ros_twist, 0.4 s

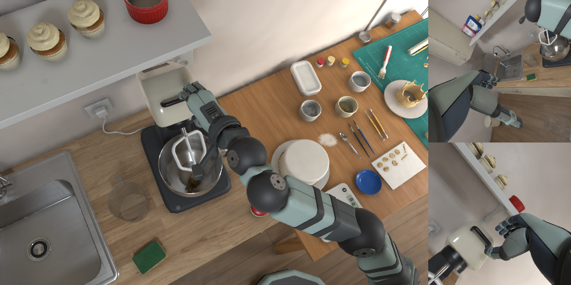R 655 -413 1449, 42 -35 -84, 63 -55 55, 39, tips 13 14 105, 18 66 105, 3 66 105, -10 66 102. L 342 -34 1561, 0 0 -100, -100 0 0, 81, tips 13 10 103, 18 -89 104, 3 -89 105, -11 -90 102. Camera 531 -106 2094, 7 -36 -93, -96 -29 4

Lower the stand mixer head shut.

right_twist: {linear: {x: 0.069, y: -0.021, z: -0.046}, angular: {x: -0.20, y: -0.15, z: -0.36}}
right_gripper: {position: 0.037}
right_thumb: {thumb_x: 0.000, thumb_y: 0.002, thumb_z: -0.002}
right_index: {index_x: 0.000, index_y: -0.003, index_z: 0.000}
right_middle: {middle_x: 0.000, middle_y: -0.007, middle_z: 0.000}
right_ring: {ring_x: 0.000, ring_y: -0.008, ring_z: 0.000}
left_twist: {linear: {x: 0.003, y: 0.004, z: 0.000}, angular: {x: 0.00, y: 0.00, z: 0.00}}
left_gripper: {position: 0.081}
left_thumb: {thumb_x: 0.000, thumb_y: 0.000, thumb_z: 0.000}
left_index: {index_x: 0.000, index_y: 0.000, index_z: 0.000}
left_middle: {middle_x: 0.000, middle_y: 0.000, middle_z: 0.000}
left_ring: {ring_x: 0.000, ring_y: 0.000, ring_z: 0.000}
